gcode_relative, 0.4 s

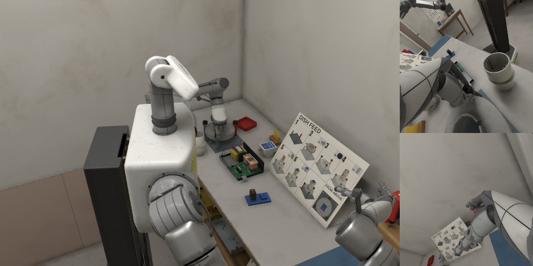R 579 -105 436, -7 97 -24, 99 4 -12, 104, tips 9 -10 133, 25 112 135, 7 113 135, -11 113 131. L 235 695 93, 0 0 -100, -15 99 0, 13, tips 15 -30 134, 16 -70 136, 7 -48 68, -11 -47 60. Base. Camera 144 -897 1165, 0 83 -55, 100 -3 -4

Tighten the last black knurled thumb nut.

T1 G91 G1 X-0.5 Y-0.1 Z0.2
T2 G91 G1 X-0.6 Y0.2 Z-0.8 A0.3 B-0.3 C33.4 S19.0
T2 M100 (thumb) -1.3 4.9 0.1
T2 M100 (index) -0.1 -6.3 0.1
T2 M100 (middle) 0.0 1.0 3.0
T2 M100 (ring) 0.0 2.1 3.0
